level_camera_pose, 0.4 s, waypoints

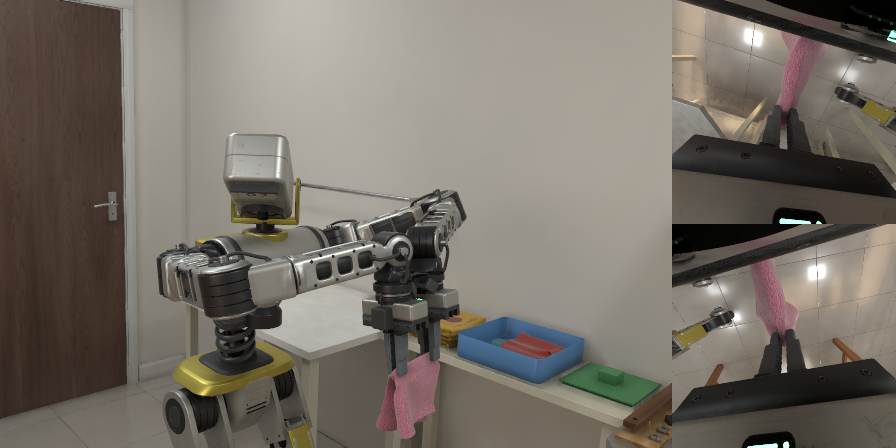R 124 411 999, 10 99 -9, 72 -13 -68, 8. L 193 410 1073, 10 99 -9, -72 14 68, 10. Base. Camera 649, 1 16 99, 100 -4 0
R531603500510599491572487432008 L548603518510599491428514568010 B500500500

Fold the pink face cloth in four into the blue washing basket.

R531603500510599491572487432006 L549603519510599491428514568007 B536502568
